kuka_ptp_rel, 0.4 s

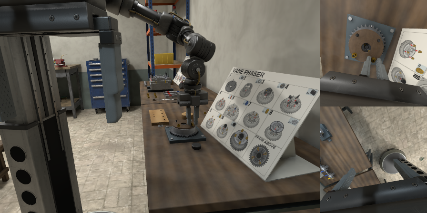R joints 121 73 -133 130 -75 -1 -131, 349 -451 296, 0 0 -100, -100 -9 0, 110. L joints 64 19 -97 85 -72 -24 82, 468 142 68, 1 0 -100, 95 32 0, 16. Torso joints 888. Base. Camera 493 -627 352, -19 94 -27, 98 19 -3

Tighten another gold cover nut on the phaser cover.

R: PTP_REL {A1 0.01, A2 -0.02, A3 0.01, A4 0.06, A5 -0.02, A6 0.00, A7 0.08}
L: PTP_REL {A1 -0.74, A2 -0.08, A3 1.54, A4 -0.50, A5 -1.12, A6 -0.54, A7 25.41}
L: GRIP(0.0)
